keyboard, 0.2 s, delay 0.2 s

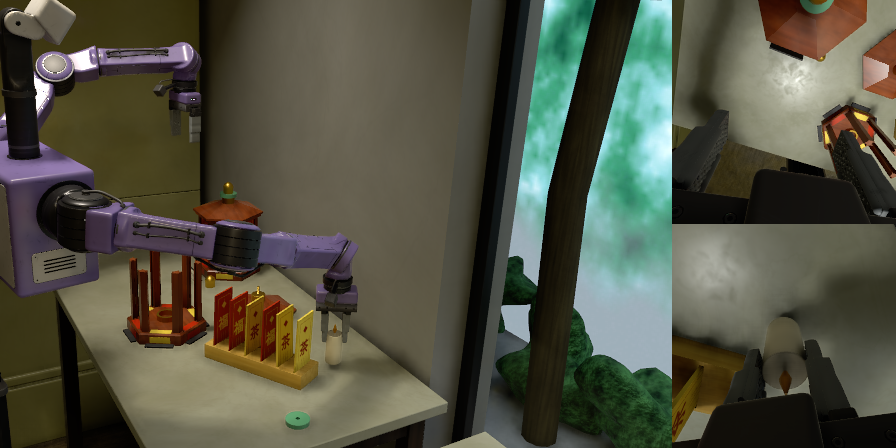R 41 803 1533, 0 100 0, 100 0 3, 37. L -404 448 2025, 0 100 0, 66 0 -75, 94. Base. Camera 885, 2 32 95, 100 -5 0

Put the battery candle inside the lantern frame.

R> a27 r39 w10 x3
